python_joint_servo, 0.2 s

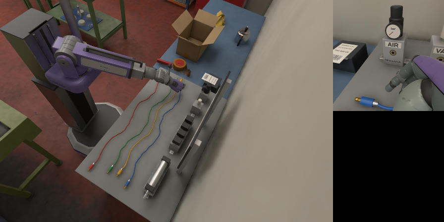R joints -20 77 52 20 -29 28, 658 301 66, 5 61 -79, 99 -13 -3, 16, tips 15 23 122, 15 72 123, 7 36 87, -9 31 78, -18 32 70. Torso joints 701. Base. Camera 811 -568 1126, -13 50 -86, 91 40 10
arm.servo_j([-0.354, 1.340, 0.052, 0.350, -0.513, 0.489])
arm.gripper.move(0.016)
arm.move_thumb(0.015, 0.023, 0.122)
arm.move_index(0.015, 0.072, 0.123)
arm.move_middle(0.007, 0.036, 0.087)
arm.move_ring(-0.009, 0.031, 0.078)
arm.move_little(-0.018, 0.032, 0.070)
torso.move(0.701)
base.move(0.000, 0.000, 0.000)

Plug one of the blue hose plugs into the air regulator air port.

arm.servo_j([-0.342, 1.333, 0.063, 0.469, -0.543, 0.332])
arm.move_thumb(0.016, 0.023, 0.122)
arm.move_little(-0.018, 0.032, 0.071)
